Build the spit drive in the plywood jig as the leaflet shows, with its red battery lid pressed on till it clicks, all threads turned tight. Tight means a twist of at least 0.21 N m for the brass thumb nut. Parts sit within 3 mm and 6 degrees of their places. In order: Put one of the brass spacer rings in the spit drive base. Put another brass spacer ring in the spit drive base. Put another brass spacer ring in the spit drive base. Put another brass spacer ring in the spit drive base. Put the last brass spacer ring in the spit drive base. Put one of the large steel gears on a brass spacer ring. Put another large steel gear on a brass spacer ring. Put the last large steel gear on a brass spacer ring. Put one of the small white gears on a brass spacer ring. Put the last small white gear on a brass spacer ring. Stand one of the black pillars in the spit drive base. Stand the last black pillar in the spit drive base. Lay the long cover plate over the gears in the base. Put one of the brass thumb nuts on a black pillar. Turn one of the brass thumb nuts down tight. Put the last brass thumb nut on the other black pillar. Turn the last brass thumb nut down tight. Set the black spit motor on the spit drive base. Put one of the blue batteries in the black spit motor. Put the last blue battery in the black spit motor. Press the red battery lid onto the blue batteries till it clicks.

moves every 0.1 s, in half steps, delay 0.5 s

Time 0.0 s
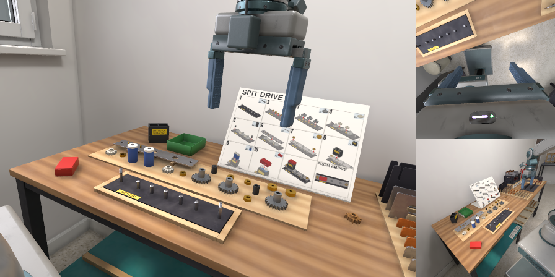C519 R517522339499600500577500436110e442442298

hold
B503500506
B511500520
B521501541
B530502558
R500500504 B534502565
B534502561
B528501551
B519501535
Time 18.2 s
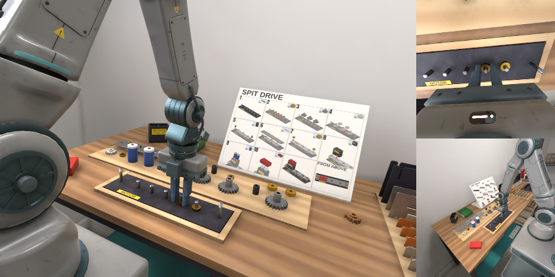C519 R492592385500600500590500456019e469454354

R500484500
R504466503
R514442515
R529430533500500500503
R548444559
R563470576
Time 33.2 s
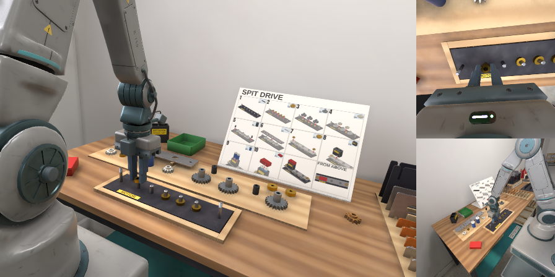C519 R462587399500600500590500456021e452452356

R500512500
R500512500
R500508500
hold
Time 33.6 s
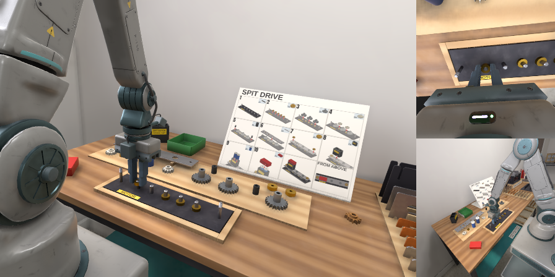C519 R462589399500600500590500456021e452453358

hold
R500500500500500500510
R500500500500500500509
hold
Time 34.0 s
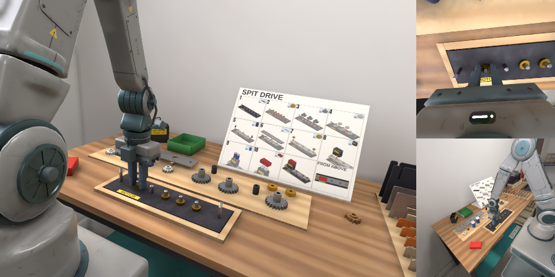C519 R461591399500600500590500456021e452454360

hold
hold
hold
R500486500
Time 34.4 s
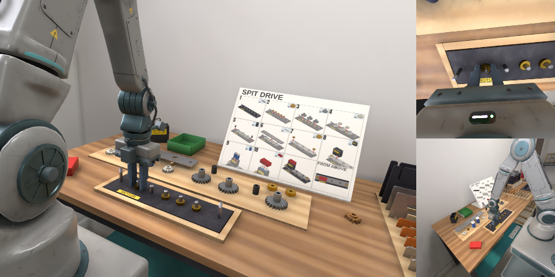C519 R461592399500600500590500456031e452454361

R500468500
R494440512500494500500
R487422524500488500500
R475426550500478500500
R466444567500468500500
R461472581498462501500
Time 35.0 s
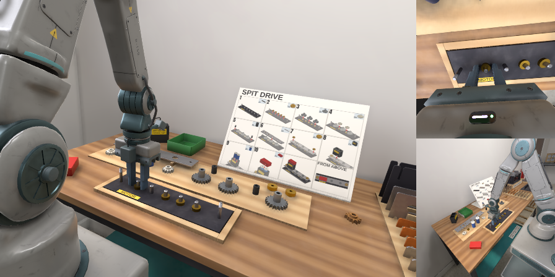C519 R461590399500600500590500456030e452454360

R457488582500462500500
R459498582500462500500
R457500582500462500500
R460502583500462500500
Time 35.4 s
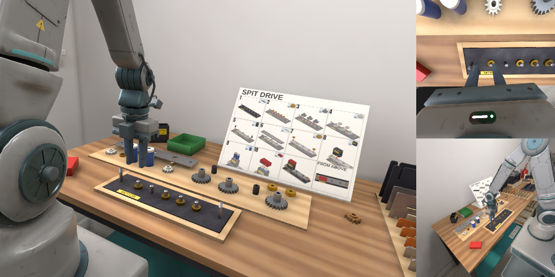C519 R458576406500600500594500466030e450449350

R457502582500462500503
R457500582500462500500
R457502582500462500500
R460510583503462501500
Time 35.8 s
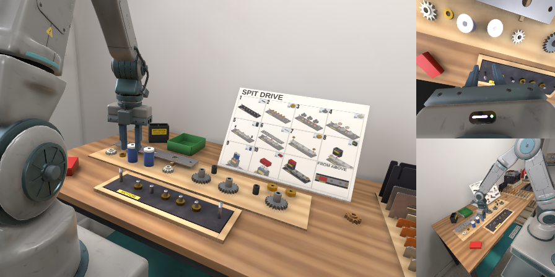C519 R450574422500600500600500492030e448453358

R462522578503464501500
R471538556500474500500
R482550533500484500500
R493544512
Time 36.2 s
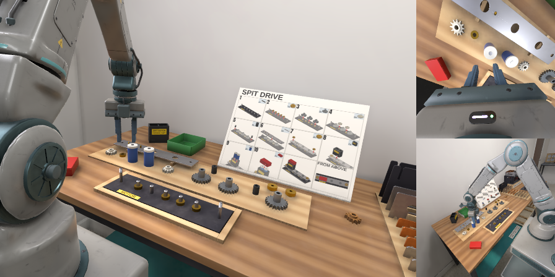C519 R441574439500600499598500518033e447459369

R498528505
R500514500
R500508500
hold
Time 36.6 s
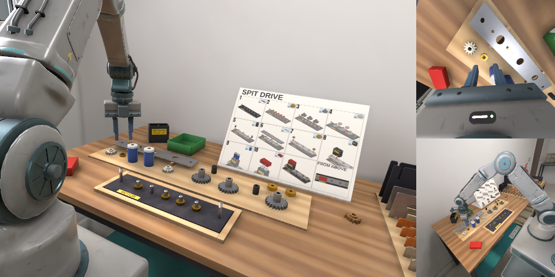C519 R435579452500600499592500539033e446468380

hold
hold
R501508497
R500516496
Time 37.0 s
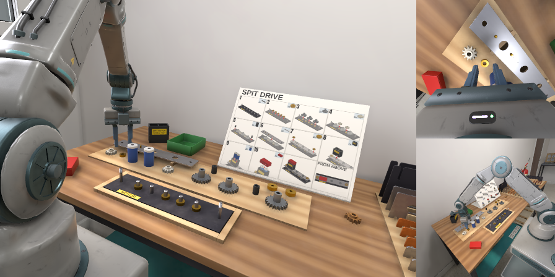C519 R434585453500600500591500541033e446472384

R497530495
R497538495
R498536496
R500526500
hold
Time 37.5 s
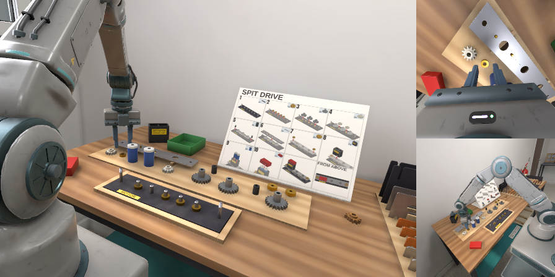C519 R434586453500600500591500540033e446472384

R500504500
hold
R501500497500500500479
hold
